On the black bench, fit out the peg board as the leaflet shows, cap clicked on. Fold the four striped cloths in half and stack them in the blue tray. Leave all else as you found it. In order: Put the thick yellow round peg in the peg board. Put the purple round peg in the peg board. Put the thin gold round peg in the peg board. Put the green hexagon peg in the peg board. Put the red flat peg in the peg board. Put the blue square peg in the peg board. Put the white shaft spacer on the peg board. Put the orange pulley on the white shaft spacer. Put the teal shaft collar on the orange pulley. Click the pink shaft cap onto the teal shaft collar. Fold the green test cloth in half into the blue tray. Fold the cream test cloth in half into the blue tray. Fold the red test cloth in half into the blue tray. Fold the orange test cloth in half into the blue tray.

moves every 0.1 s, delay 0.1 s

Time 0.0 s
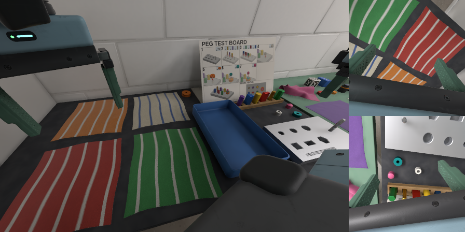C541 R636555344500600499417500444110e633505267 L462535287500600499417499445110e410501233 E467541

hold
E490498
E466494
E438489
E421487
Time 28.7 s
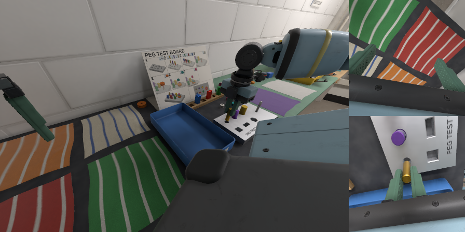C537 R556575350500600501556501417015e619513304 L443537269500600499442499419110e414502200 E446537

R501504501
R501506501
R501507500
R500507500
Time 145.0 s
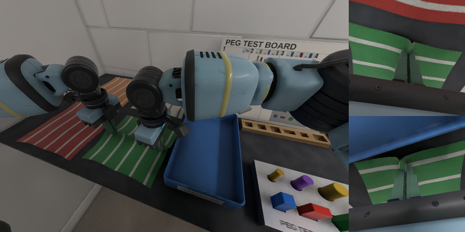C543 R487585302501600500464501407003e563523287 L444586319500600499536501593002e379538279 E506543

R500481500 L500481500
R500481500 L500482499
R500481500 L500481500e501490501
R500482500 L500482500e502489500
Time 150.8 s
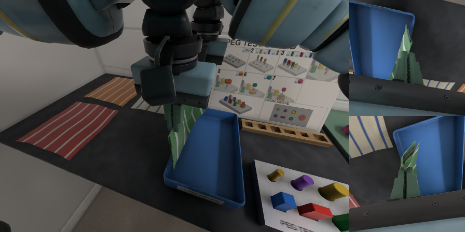C543 R516550333500600501595501468003e574515284 L502550290501600500405501532002e424502290 E506543

R501513501 L505513498
R500516500 L502516499500499500500
R500518500 L500518500
R501517501 L500517500
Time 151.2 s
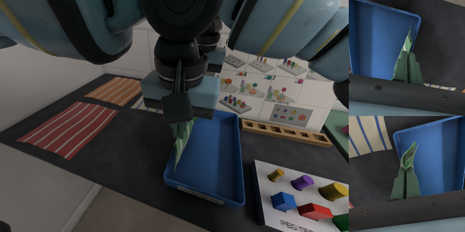C543 R517556333500600502595501470003e576519284 L503557290501600500405501530002e425505291 E506543

R500514500 L500513501
R500510500 L500510500
R500505500 L500506500
hold
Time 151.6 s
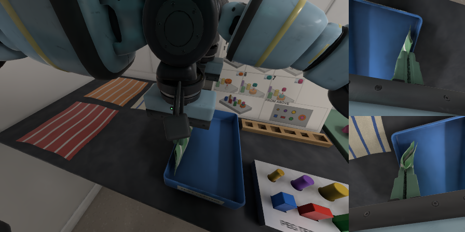C543 R517561333500600502595501470003e577522285 L503561290501600500405501530002e425507292 E506543

hold
hold
hold
hold
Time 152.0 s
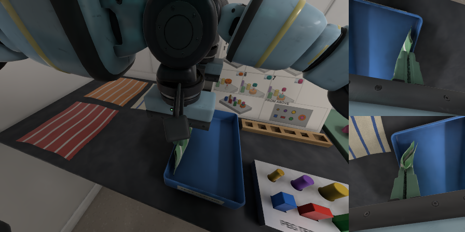C543 R517561333500600502595501470003e577522285 L503561290501600500405501530002e425507292 E506543

hold
hold
hold
hold
R503500499 L503500499
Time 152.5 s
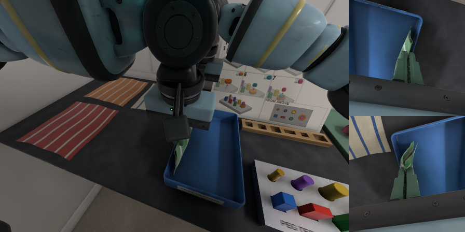C543 R517561333500600502595501470003e577522285 L503561290501600500405501530002e425507292 E506543

R508500497 L508499497
R516499495 L515499495
R522499493e522499494 L521499493
R525499492e525498492 L525499492
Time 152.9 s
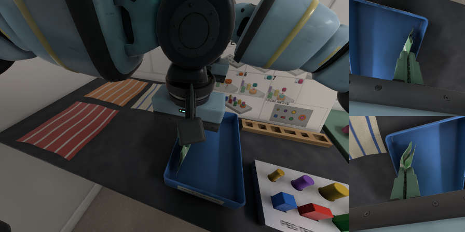C543 R523560331500600502595501470003e583522283 L509561288501600500405501530002e431506293 E506543

R526499491499500500500e526500491 L527499491
R527499491e526500490 L527499491
R527499491 L527499491
R527499491 L527499491
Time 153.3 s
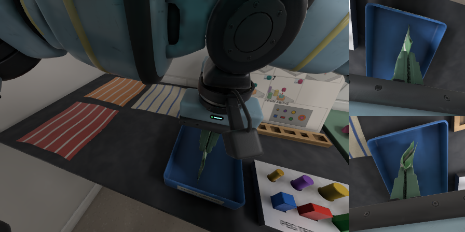C543 R534560327500600501595501470003e594522280 L521561284501600500405501530002e443505292 E506543

R526499491 L526499491e526496494
R525499492 L525499492
R523498492 L523499492
R518499494500500500500 L518499494
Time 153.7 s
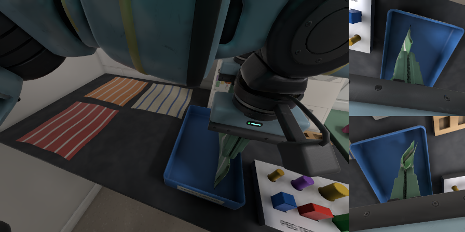C543 R545559324499600501595501470003e604523275 L531560281501600500405501530002e454504290 E506543

R511500497 L511500497
R505500499 L505500499
hold
hold
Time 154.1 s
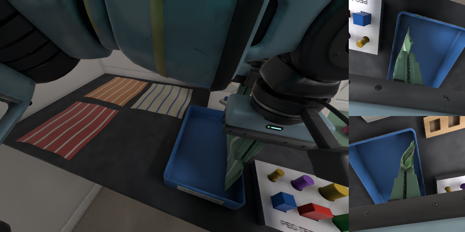C543 R548559323499600501595501470003e606523273 L535560280501600500405501530002e457504289 E506543

hold
hold
hold
hold
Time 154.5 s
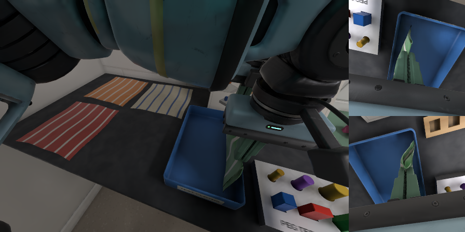C543 R548559323499600501595501470003e606523273 L535560280501600500405501530002e457504289 E506543

hold
hold
hold
hold
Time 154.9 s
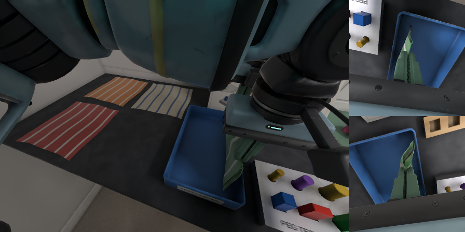C543 R548559323499600501595501470003e606523273 L534560280501600500405501530002e457504289 E506543

hold
R499503500 L498503500
R497506501 L497506501
R495509502501500500500 L496508502
R494510502e498502502 L495509502499500500500
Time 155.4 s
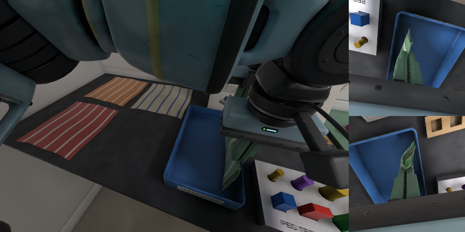C543 R547562323499600501595501470003e606524274 L533562280501600500405501530002e456505290 E506543

R494509502e497500502 L493509502
R493508502 L492508503
R492507503 L491507503
R491507503 L491507503
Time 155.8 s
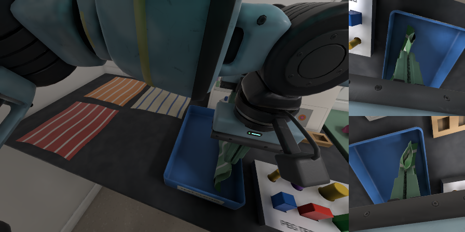C543 R544565324499600502595501470003e604525275 L530566281501600499405501530002e452507291 E506543

R491507503 L492507503
R491507503 L492507503
R491508503 L491508502
R491508503 L490508503e492499501
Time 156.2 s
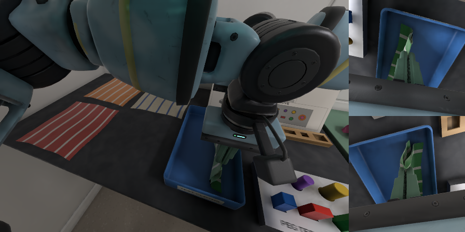C543 R540568326499600502595501470003e601526277 L526569282501600499405501530002e449509293 E506543

R491508503 L490509503e492499501
R491509503 L491509503e492504503
R490510503 L490510503e492505503
R490510503 L490509504e492505503
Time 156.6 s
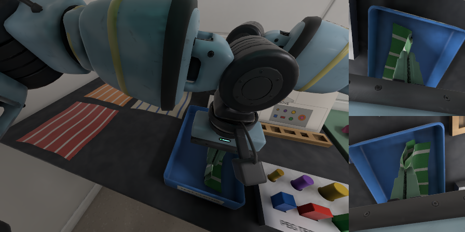C543 R536572327499600502595501470003e598528279 L522573284501600499405501530002e445510294 E506543

R491509503 L491509503e493505503
R491509503 L491510503e492505503
R490510503 L491510503
R490510503 L490510503
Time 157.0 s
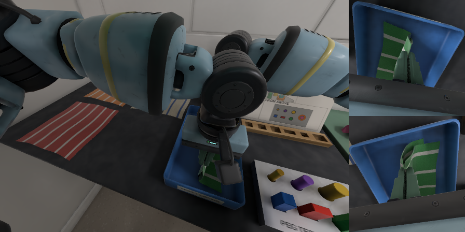C543 R532577328499600502595501470003e595530281 L518577285501600499405501530002e441512295 E506543

R491510503 L490510503
R491510503 L491510503
R491510504 L491509503
R490510504 L491510503
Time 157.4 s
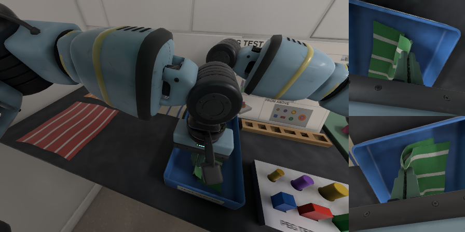C543 R528581329499600502595501470003e591532283 L514581286501600499405501530002e437514296 E506543

R491510503 L490510503
R491510503 L490510503
R491509503 L491510503
R491509503 L491510503
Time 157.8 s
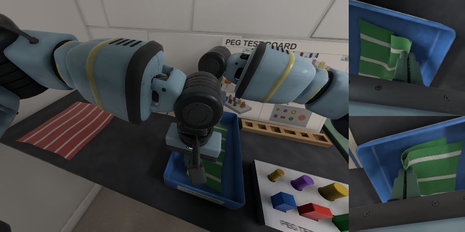C543 R524585331499600502595501470003e588535285 L510586288501600499405501530002e434517297 E506543

R492508502 L492508503
R493507502 L494506502
L497503501
L499501501
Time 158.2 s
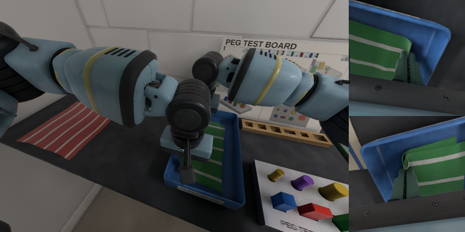C543 R521588332499600502595501470003e585536286 L508588288501600499405501530002e431518297 E506543

R500500500
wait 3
R500500500500500500524 L500500500500500500524
hold
hold
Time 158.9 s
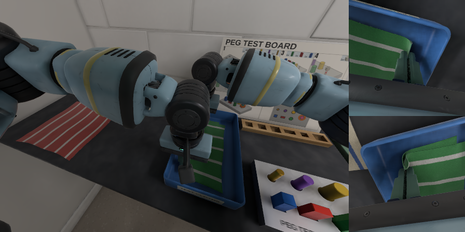C543 R521588332499600502595501470012e585536286 L507588289501600499405501530011e431518297 E506543

hold
hold
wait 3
R500497500 L500497500
R500494500e499493500 L500493500e500494498
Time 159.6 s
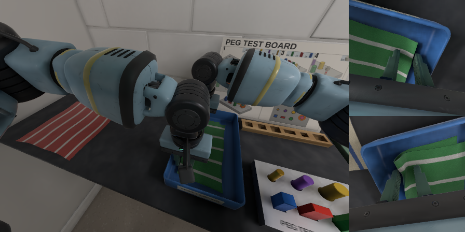C543 R521588332499600502595501470027e585536286 L507588288501600499405501530026e431518297 E506543

R499488500 L499488500e499489496
R499484500 L499484500e498489496
R499481500 L499481500e498490496
R499480501 L499480500e498493497
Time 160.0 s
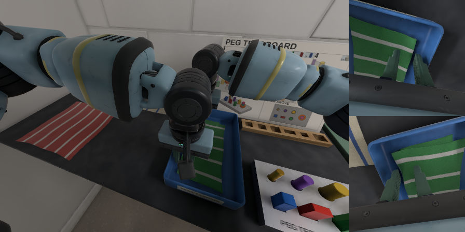C543 R521581332499600502595501470027e585532285 L507581289501600499405501530026e430514296 E506543

R499480501 L499481500e498493497
R499480500 L499481500
R499482500 L499481500
R499482500 L499482500
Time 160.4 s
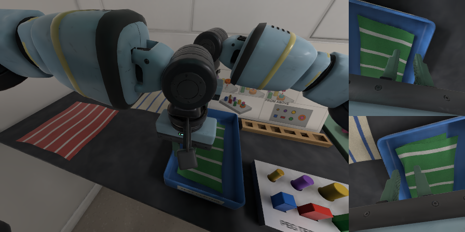C543 R520573332499600502595501470027e583528285 L507573289501600499405501530026e429510294 E506543

R499486500 L499487500
R500492500 L499492501
R500497501 L500496500
hold
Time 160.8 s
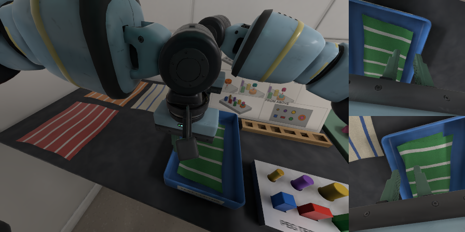C543 R520569332499600502595501470027e582526285 L506569289501600499405501530026e428509294 E506543

R500500500 L500500500
hold
B501501500
B504504499
B511511496
B519518494
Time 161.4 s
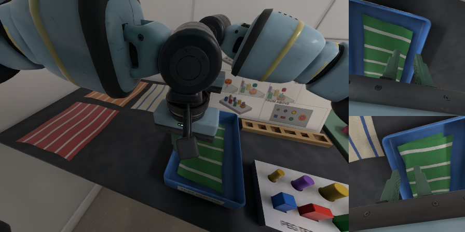C543 R520569332499600502595501470027e581526286 L506569289501600499405501530026e427509295 E506543

R498501502 B526524492
B531529490
B534532489
B535533489
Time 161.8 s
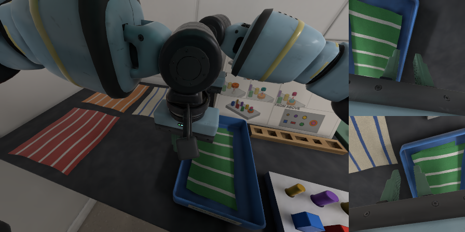C543 R520569332499600502595501470027e581526287 L506569289501600499405501530026e427509296 E506543

B533532489
B530528490
B525523492
B518517494
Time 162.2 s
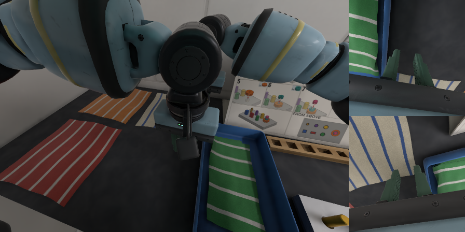C543 R520569332500600502595501470027e582526286 L506569289501600499405501530026e428509295 E506543

B510510496
hold
hold
hold
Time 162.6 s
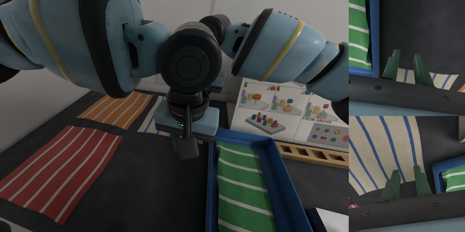C543 R520569332500600502595501470027e583526285 L506569289501600499405501530026e429509293 E506543

hold
hold
hold
hold
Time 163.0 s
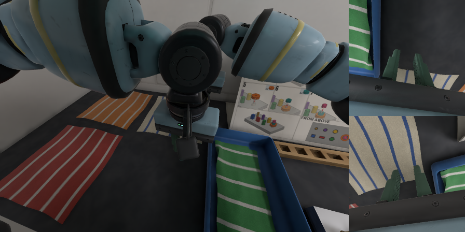C543 R520569332499600502595501470027e582526285 L506569289501600499405501530026e428509294 E506543

R501500501500501500524 L499500501500501500524
R501500502500503500500 L497500503500503500500
R503500503499506500500 L493500505500506500500
R504501504499508500500 L490500507501508501500
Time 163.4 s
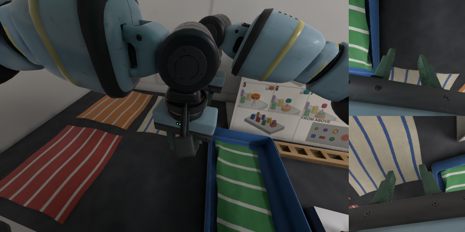C543 R521569333499600502594501465051e582526285 L505569290501600499406501535050e427510294 E506543

R505501505499511500500 L488500510501511501500
R506501506499514500500 L486500513500514501500
R507501506499516500500 L483501516500516500500
R507501506499517499500 L483501518500516500500
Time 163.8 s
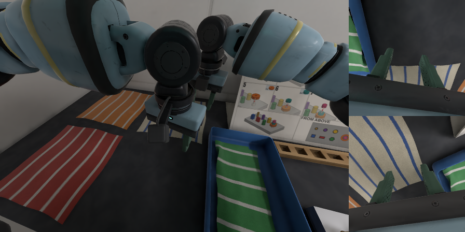C543 R523569335499600500585501448051e582526285 L499569295500600500415500552050e421513294 E506543

R506500505500517499500 L484500519501517500500
R505500503500517500500 L484500520501517500500
R505500502500517500500e503496498 L484500521500517500500e488506499
R505501501500517500500 L485501522500517501500e490505499
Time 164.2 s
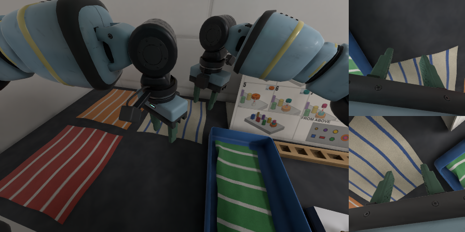C543 R526569337500600500569500428051e583526285 L492569304500600500431500572050e415516294 E506543

R504500501500517500500 L486501523500517500500e491505499
R503500501500517500500 L487501523500517500500e492507500
R502500501500517500500 L487500524501517500500
R501501500499516500500 L488500524501517500500
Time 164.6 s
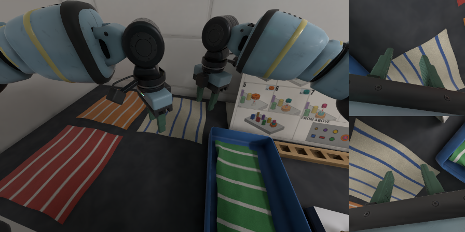C543 R527569337500600501548500413051e584525284 L486570314500600500451500587050e411519294 E506543

R501501499499516500500 L489500524500517500500
R500500499500517500500 L490500524500516501500
R499500498500517500500 L491501525501516501500
R498501498500517500500 L492501525501517500500
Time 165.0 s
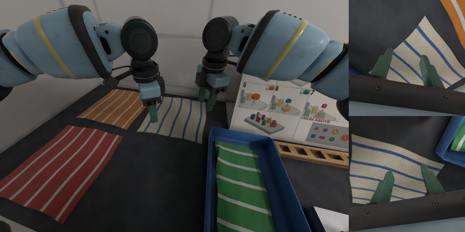C543 R527570337500600500525500403051e584525284 L482570325500600500474500597050e411522295 E506543

R497501498500517500500 L492500525500517500500
R497501499500517500500 L493500526500517500500
R496502499500517500500e498497500 L495503526500517500500e508503503
R497506500500516500500e498498500 L497507526501517500500e510503504
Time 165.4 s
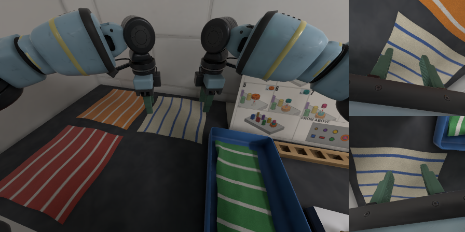C543 R526570336500600500500500400051e583525284 L479570336500600499500501600050e413525296 E506543

R499515504500514500500e498505502 L500515528501515500500e513507505
R501523508500512500500e497512504 L502523529501512500500
R502525510499509500500e497512503 L504525526500509500500
R502522508500507500500 L504521519500507500500
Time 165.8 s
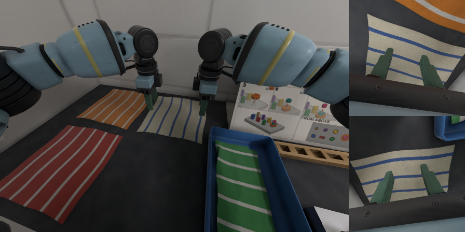C543 R526578339500600500482500402051e582528285 L479578347500600499518501598050e419529298 E506543

R501514505500505500500 L503514512501505500500
R501509502 L502509507
R500504501500501500500 L501504504
hold
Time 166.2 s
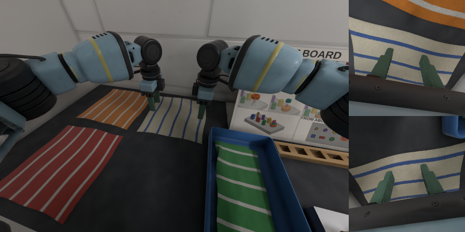C543 R526583340500600500477500403051e582531286 L480583351500600500523500597050e423531299 E506543

hold
hold
R500503501 L499503500
R499507501 L499508500
R498511501 L499513500500500501500
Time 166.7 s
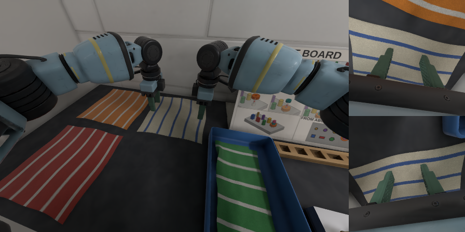C543 R526584340500600500477500403051e582532286 L480584351500600500523500597050e422532300 E506543

R497513501501500499500 L499515500
R498512501 L500513500
R498509500 L499509500
R499506500 L500506500
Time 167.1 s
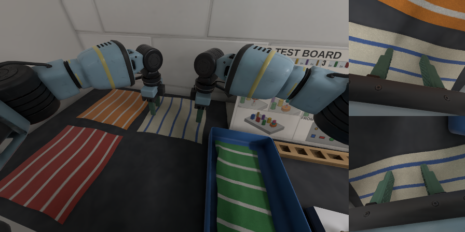C543 R525589341501600501477501403051e581534287 L480589351499600500523500597050e422535300 E506543

R500505500 L500505500
R500505500 L500505500
R500505500 L500505500
hold
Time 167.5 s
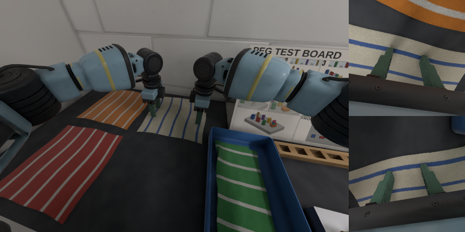C543 R525591341501600501477501403051e581535287 L480592351499600500523500597050e422536300 E506543

hold
R500502500500500500494 L500502500500500500494
hold
R500502500500500500494 L500502501500500500494
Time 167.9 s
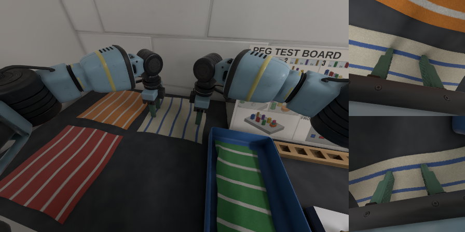C543 R525591341501600500477501403045e581535287 L480592351499600500523500597045e422536300 E506543

R500502501500500500494
L500502501500500500494
R500502501500500500494
L500502501500500500494
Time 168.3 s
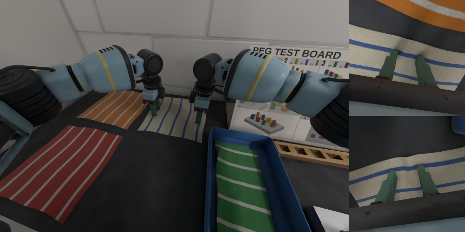C543 R525591341501600500477501403034e581535287 L480592351499600500523500597034e422536300 E506543

R500502501500500500494
L500502500500500500494
R500502501500500500494
L500502501500500500494
